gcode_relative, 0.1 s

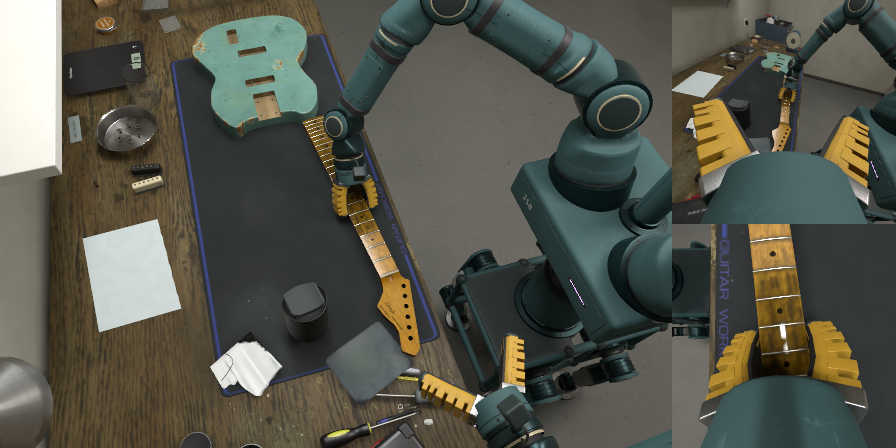R 523 -247 24, 2 61 -79, 99 11 11, 46. L 518 203 344, 14 -98 -17, -99 -14 2, 87. Camera 729 336 1009, -13 -48 -87, -96 26 0

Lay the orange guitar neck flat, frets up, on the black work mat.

T1 G91 G1 X0.1 Y0.4 Z-0.2 A0.0 B0.0 C0.0 S78.4
